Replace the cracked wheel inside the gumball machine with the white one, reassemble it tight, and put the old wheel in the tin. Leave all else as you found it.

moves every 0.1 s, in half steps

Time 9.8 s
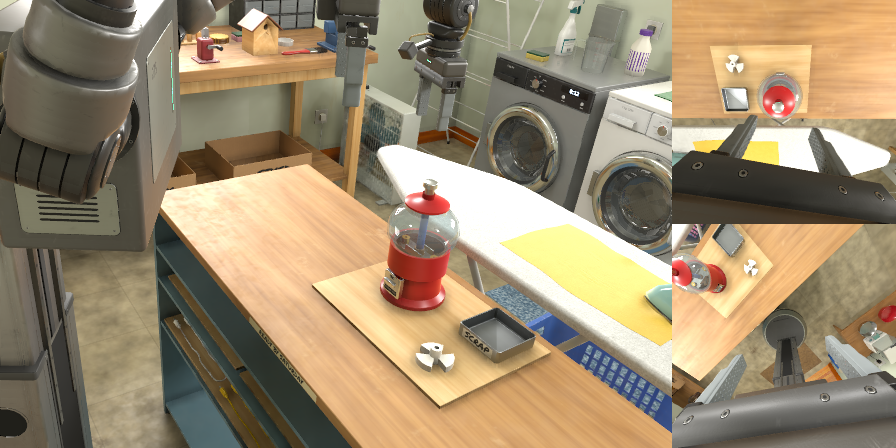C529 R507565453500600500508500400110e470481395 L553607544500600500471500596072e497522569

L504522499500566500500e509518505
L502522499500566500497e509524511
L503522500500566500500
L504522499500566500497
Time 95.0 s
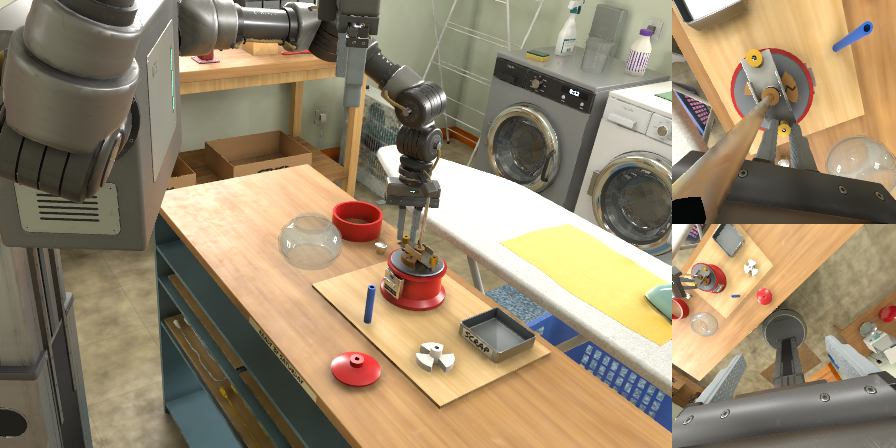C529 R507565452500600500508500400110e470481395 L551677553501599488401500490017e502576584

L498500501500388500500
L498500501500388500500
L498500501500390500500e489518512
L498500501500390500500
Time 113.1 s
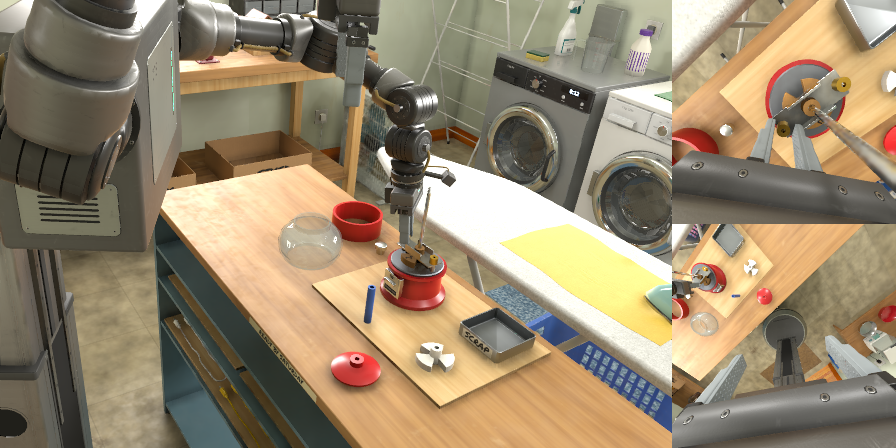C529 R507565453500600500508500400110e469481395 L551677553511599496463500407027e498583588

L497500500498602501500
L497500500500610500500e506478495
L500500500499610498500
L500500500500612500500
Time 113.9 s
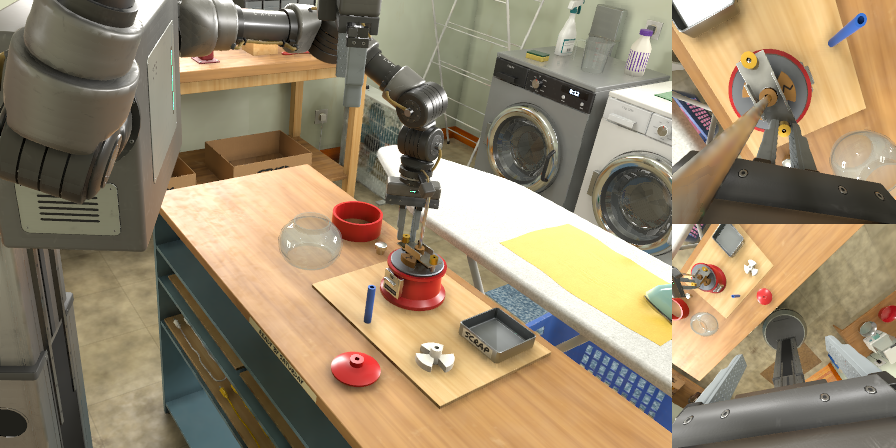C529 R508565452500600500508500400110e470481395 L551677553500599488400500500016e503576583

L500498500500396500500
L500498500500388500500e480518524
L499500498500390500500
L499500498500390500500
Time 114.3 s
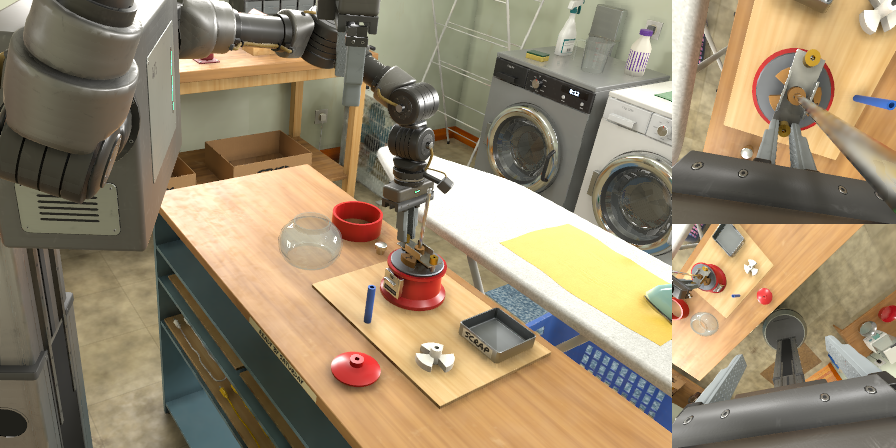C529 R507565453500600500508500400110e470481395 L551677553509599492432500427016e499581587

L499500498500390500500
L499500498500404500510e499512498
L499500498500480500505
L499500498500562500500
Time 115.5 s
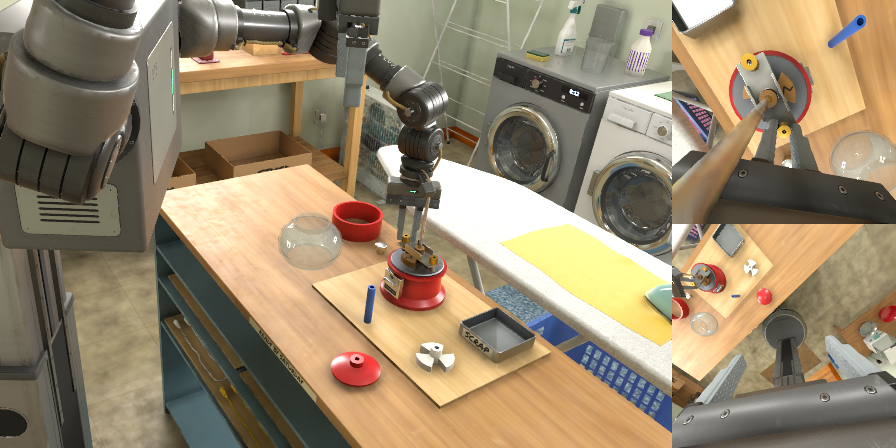C529 R507565452500600500508500400110e469481395 L551677553500599488400499499017e503577582

L500500503500396500500
L500500503500388500500e480518524
L498500501500388500500
L498500501500390500500
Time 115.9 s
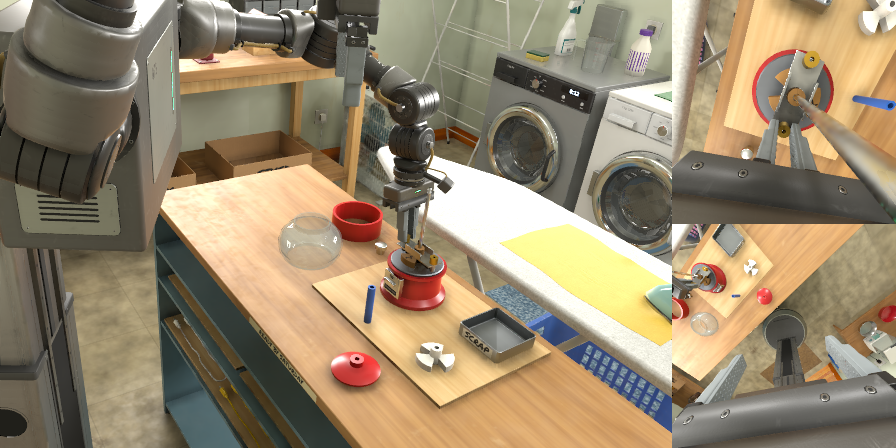C529 R507565453500600500508500400110e470481395 L551677553509599492432500427017e499581587

L497500500500390500500
L497500500500404500510e499516498
L497500500500480500505
L496500498498562501500
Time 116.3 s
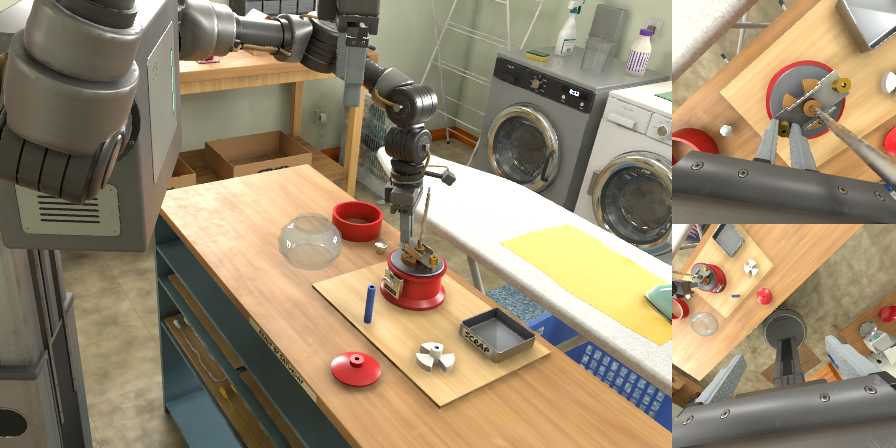C529 R507565453500600500508500400110e469481395 L551677553512599496463500407016e498584588

L497500500498602501500
L499500498500610500500e511476491
L499500498500612500500
L500500500502612499500
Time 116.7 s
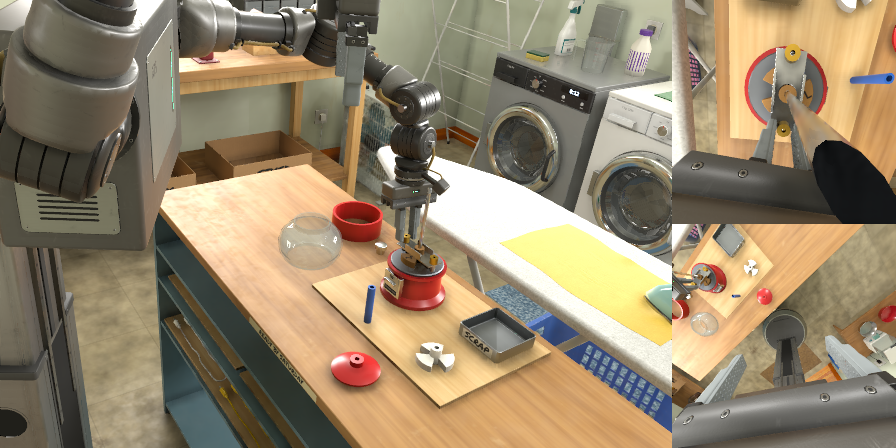C529 R507565453500600500508500400110e470481395 L551677553504599488407500463022e500580587

L500500500502610499500
L502498499500596500491
L500500500500520500500e508488491
L500500500500438500500
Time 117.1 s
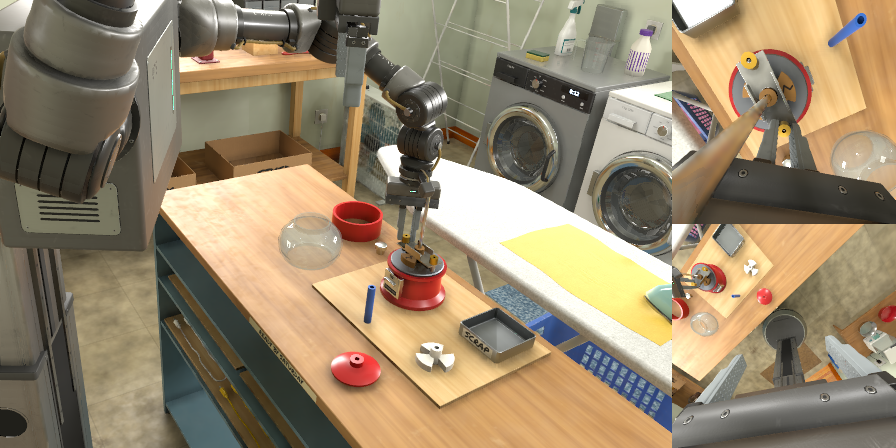C529 R507565452500600500508500400110e470481395 L551677553500599488400500499016e503576583

L500500500500396500500
L500500500500388500500
L500500500500390500500
L499500498500390500500
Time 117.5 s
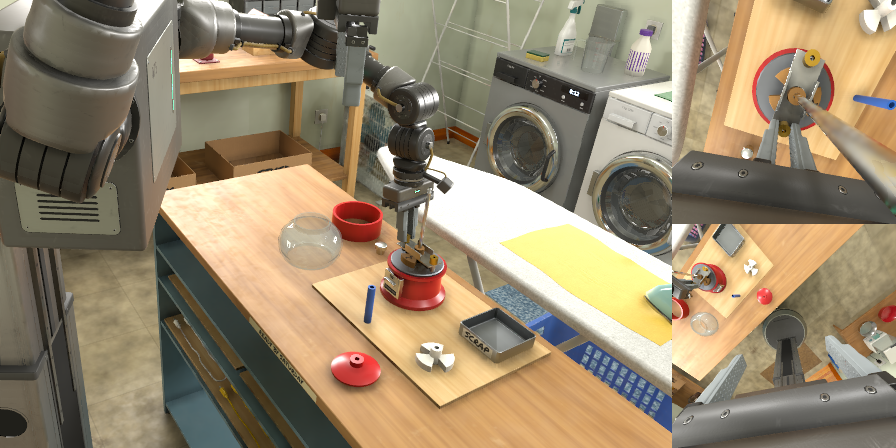C529 R507565453500600500508500400110e470481395 L551677553509599492432500427016e499581588

L499500498500390500500e494518502
L499500498498396501500
L499500498498434501500
hold
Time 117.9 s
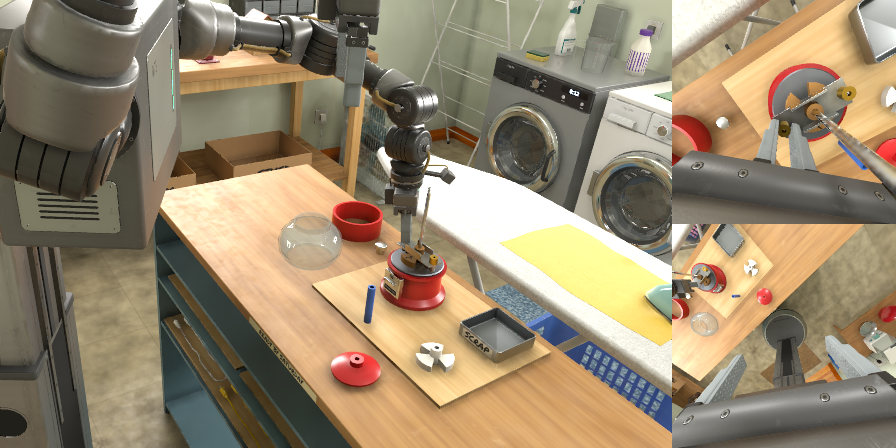C529 R507565453500600500508500400110e470480395 L551677553512599498485500401016e498585587

L499500498500496500500
hold
hold
L499500498500546500510
L499500498500592500505e498482507
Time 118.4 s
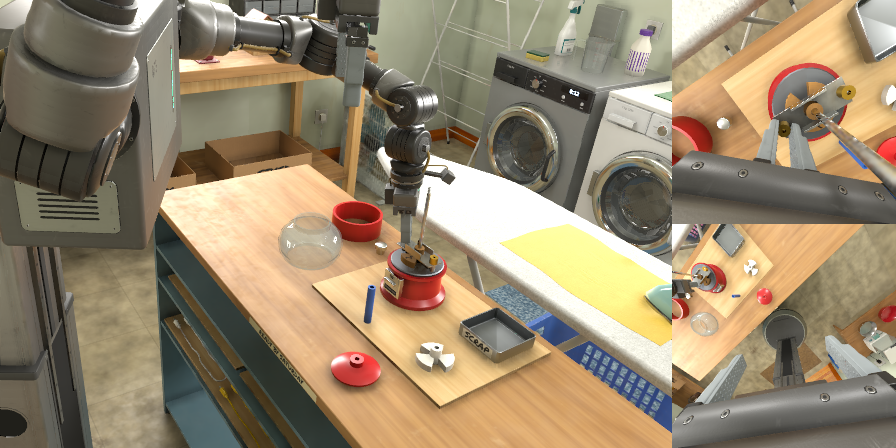C529 R507565453500600500508500400110e470481395 L551677553512599497473500404016e498585588

L499500498498610501500
L500498500500610500500
L500498500500612500500e513472487
L500500500500610500500
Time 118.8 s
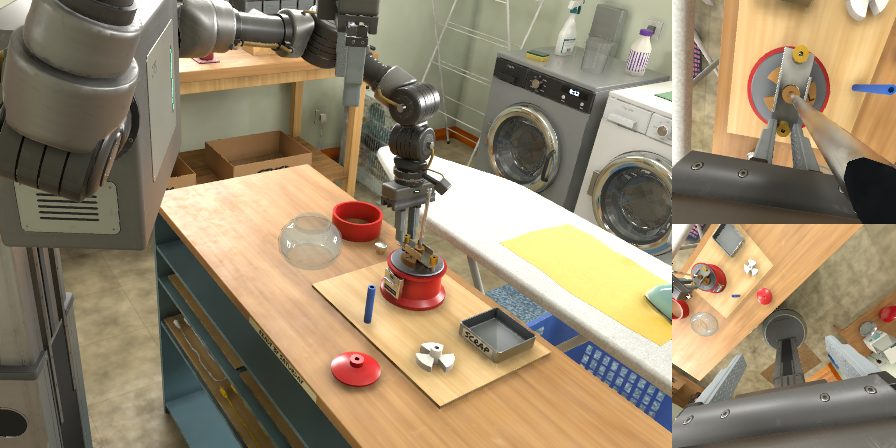C529 R507565453500600500508500400110e470481395 L551677553505599489411500454021e500580587

L502498499500610500500
L500500500500594500491
L500500500500520500500
L500500500500438500500
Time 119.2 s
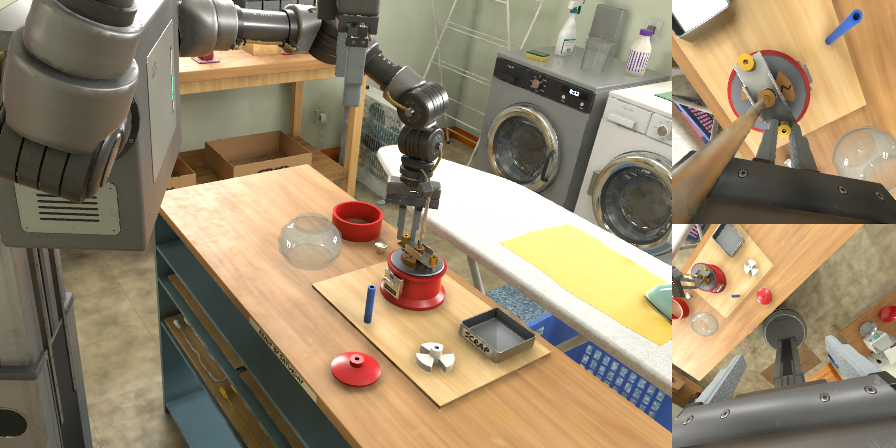C529 R507565452500600500508500400110e470481395 L551677553499599488400500507017e503577583

L500500500500398500500e480518526
L500500500500388500500
L500500500500388500500
L499500498500390500500e489518512
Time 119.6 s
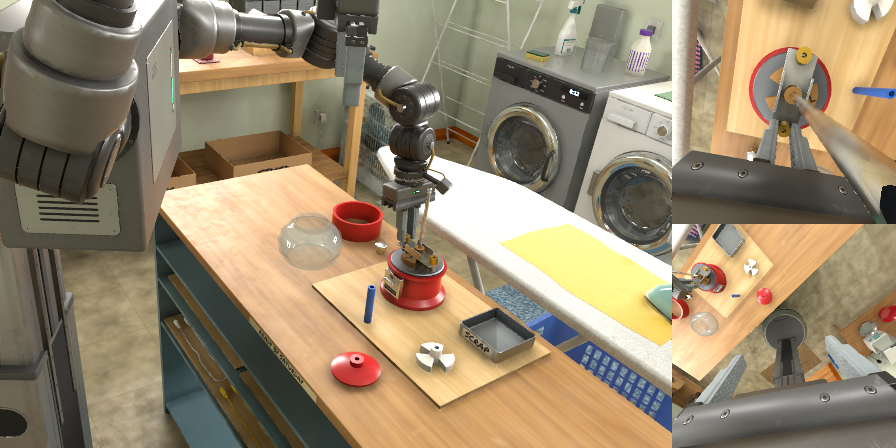C529 R507565453500600500508500400110e470481395 L551677553508599491425500434017e499582588

L499500498500390500500
L499500498500406500510
L499500498500478500504
L499500498498562501500
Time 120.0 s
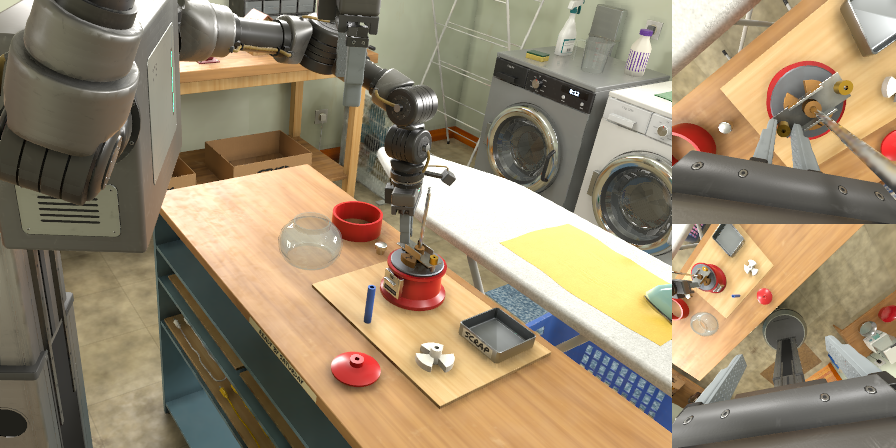C529 R507565453500600500508500400110e469481395 L551677553512599497470501405027e498584588

L498500501498602501500e503478500
L500498500499610498500
L500500500500612500500
L500500500500612500500
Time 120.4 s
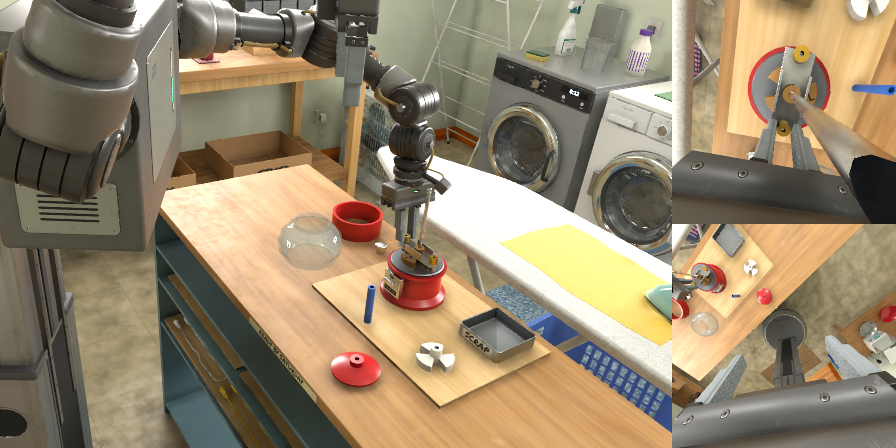C529 R507565453500600500508500400110e470481395 L551677553505599489412500453021e500580587

L500500497500612500500e523476471
L500498500500594500491
L500498500500518500500
L500500500500438500500
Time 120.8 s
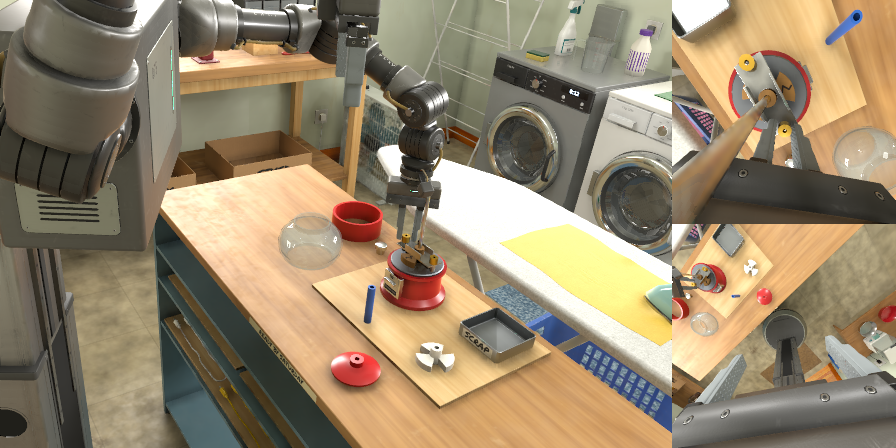C529 R507565452500600500508500400110e470481395 L551677553499599488400500507021e503577583

L498502501500398500500e480520526
L498500501500390500500
L497500500500390500500
L499500498500390500500
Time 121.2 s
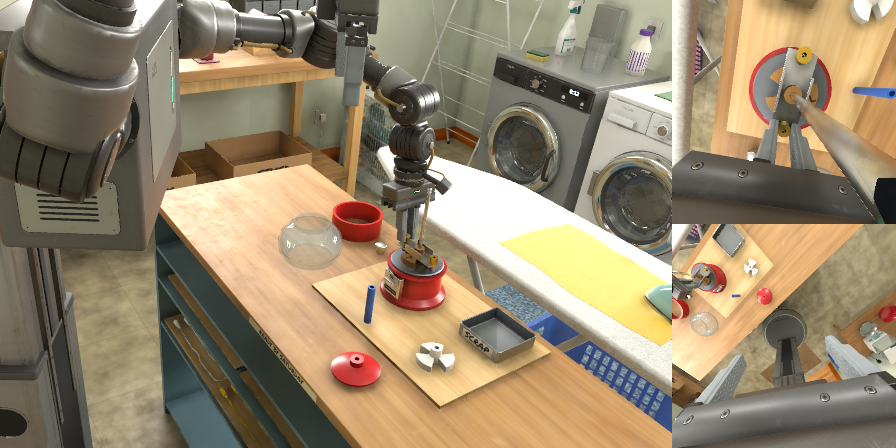C529 R507565453500600500508500400110e470481395 L551677553508599491425500434017e499582588

L499500498500388500500e494518502
L499500498498404501505
L499500498498480501500
L499500498500564500500
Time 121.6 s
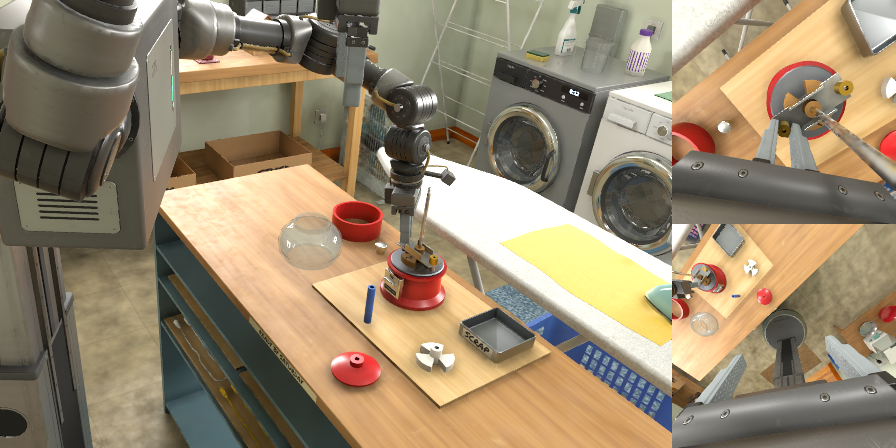C529 R507565453500600500508500400110e470481395 L551677553511599496471500404022e498585588

L500498500500604500500
L500500500500610500500e511474494
L500500500500610500500
L500498500500612500500
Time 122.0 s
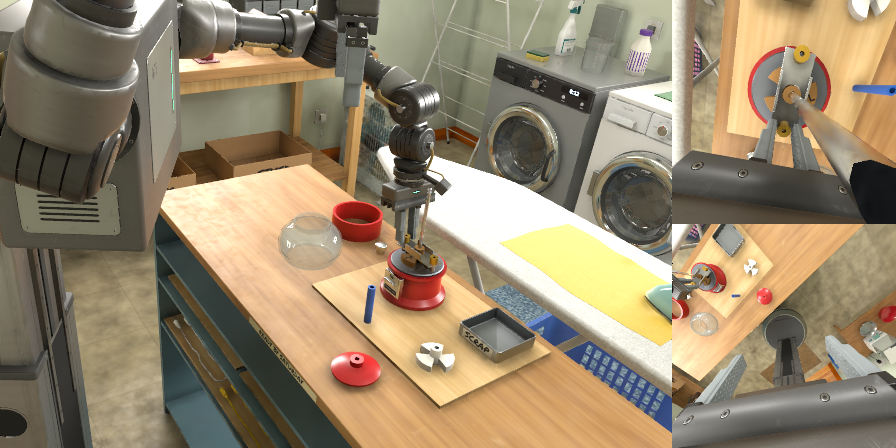C529 R507565453500600500508500400110e470481395 L551677553506599490412500453022e500580587

L499498498500612500500
L500500500500594500491
L500500500500520500500e507492492
L500498500500438500500
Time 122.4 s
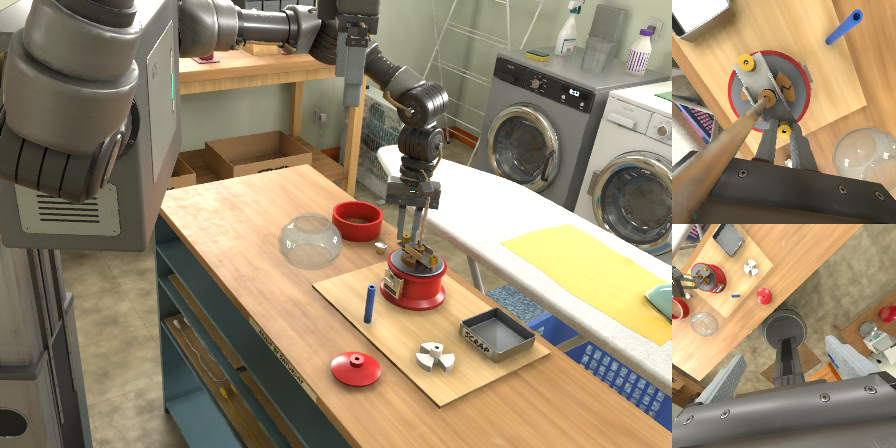C529 R507565452500600500508500400110e470481395 L551677553499599488400500507017e503577583

L498500501500398500500
L498500501500388500500
L500500500500388500500e487520516
L500500500500388500500
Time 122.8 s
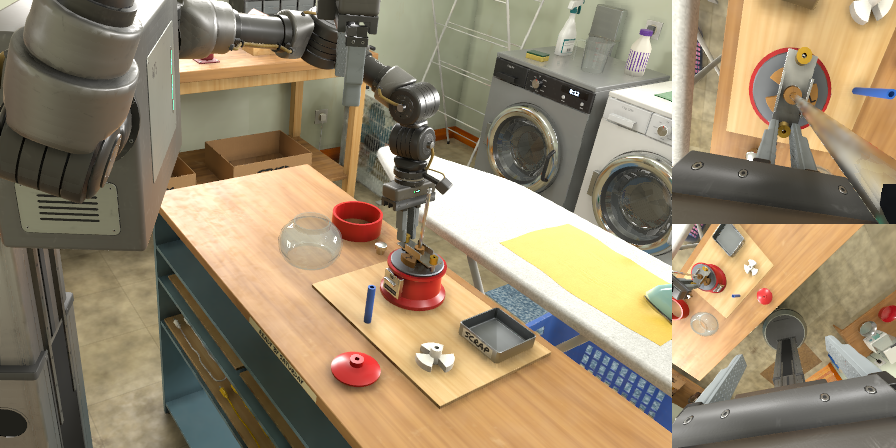C529 R507565453500600500508500400110e470481395 L551677553508599491425500434017e499582588

L497500500500390500500
L497500500500398500500
L497500500500436500500
L499500498500476500500
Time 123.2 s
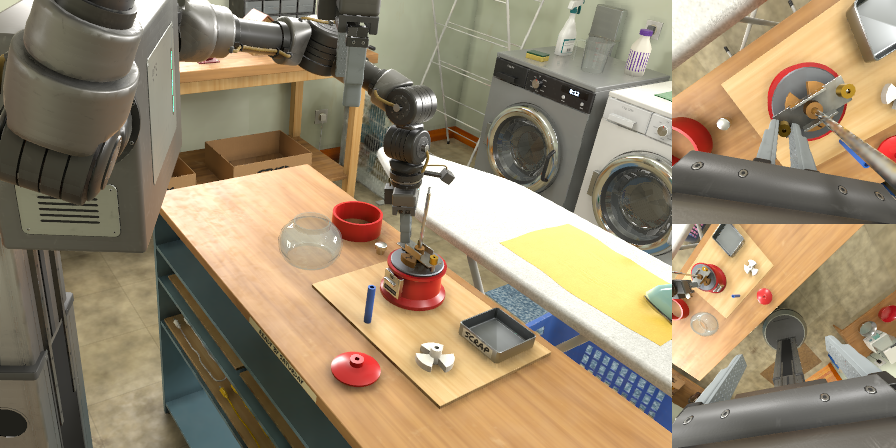C529 R507565453500600500508500400110e469481395 L551677553512599498483500401016e498586588

hold
hold
L499496498
L499492498
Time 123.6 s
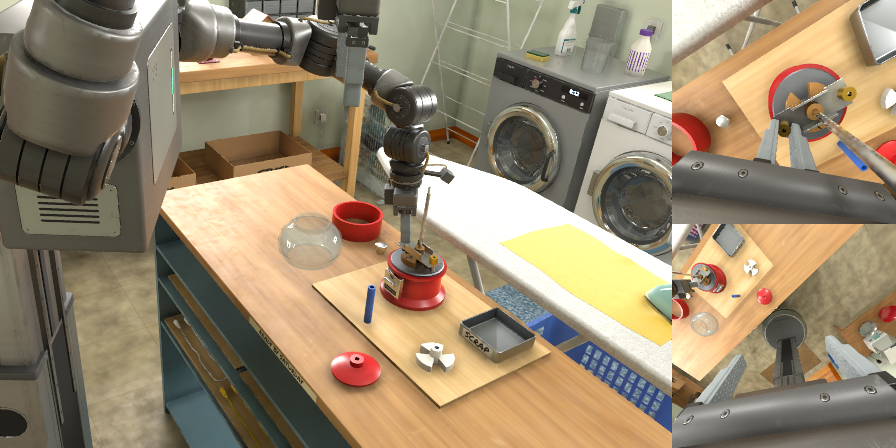C529 R507565453500600500508500400110e469481395 L551677553512599499485500401016e498586588

L499488498
L500488500
hold
hold
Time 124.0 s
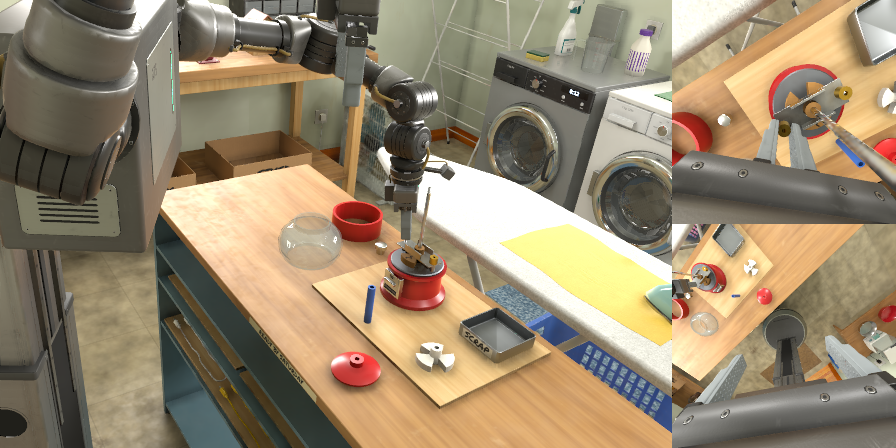C529 R507565453500600500508500400110e469481395 L551675553512599498485500401016e498585588

hold
hold
hold
hold
L499488498
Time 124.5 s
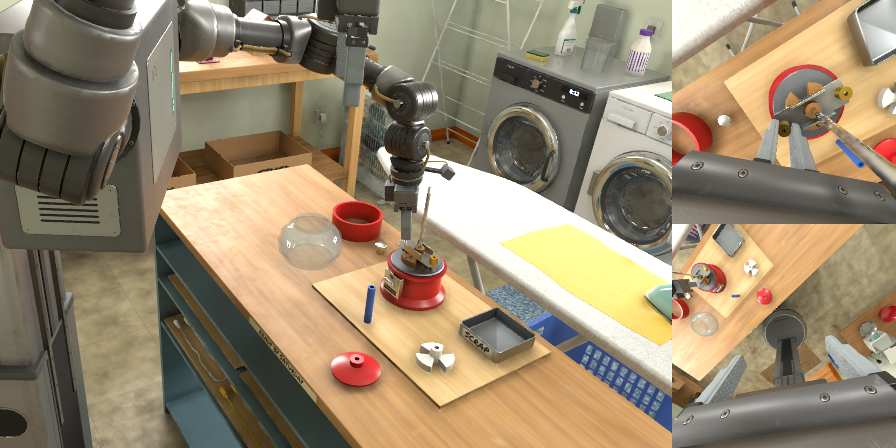C529 R507565453500600500508500400110e469481395 L551675553512599498485500401016e498585588

L496476498e501478504
L485474494500504500500e498480507
L471480487498508501500e493490511
L459490482498512501500e489498514
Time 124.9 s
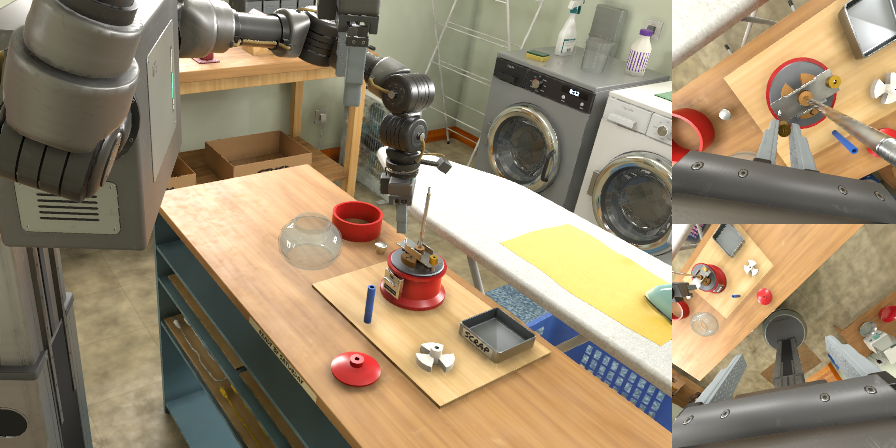C529 R507565453500600500508500400110e470481395 L547670551512599498481500402016e497581590

L452498479500514500500e487502516
L450506479500516500500e485502517
L451516481500518500500
L456530481500518500500
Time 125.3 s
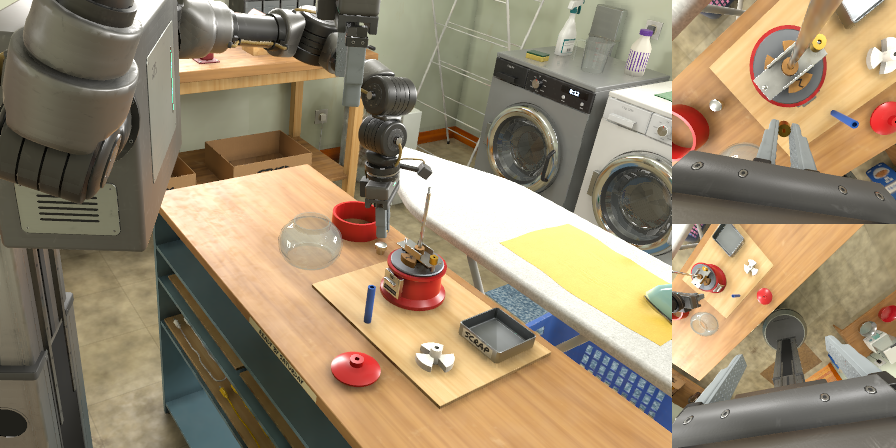C529 R507565453500600500508500400110e470481395 L536672547512599496469500405016e494582594

L459542482500520503500
L459558482498522501500
L463568483500524500500
L466574487500524500500
